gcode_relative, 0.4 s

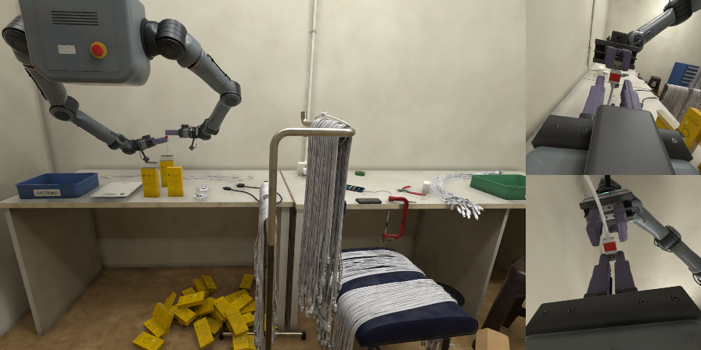R 512 -59 272, 0 100 0, -100 0 0, 11. L 512 -37 230, 1 -98 22, -100 -1 0, 28. Base. Camera -985 -529 440, 96 -5 -27, -4 -100 2

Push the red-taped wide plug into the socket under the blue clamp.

T1 G91 G1 X0.0 Y0.0 Z0.0 A0.0 B0.0 C0.0 S0.0
T2 G91 G1 X0.4 Y-6.3 Z1.2
